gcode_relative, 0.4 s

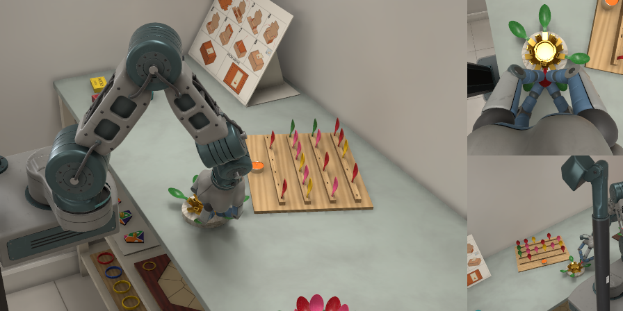R 370 -120 67, 12 52 -84, 56 -74 -38, 11, tips 0 -15 155, 15 0 155, 0 16 156, -15 0 156. Base. Camera -286 -1374 1085, 42 74 -53, 88 -48 1

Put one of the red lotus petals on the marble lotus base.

G91 G1 X8.0 Y-15.3 Z41.2 A-2.1 B-2.1 C3.5 S23.5
M100 (thumb) 0.0 -7.2 1.1
M100 (index) 7.2 0.0 2.1
M100 (middle) 0.0 7.5 0.9
M100 (ring) -7.6 0.0 0.8
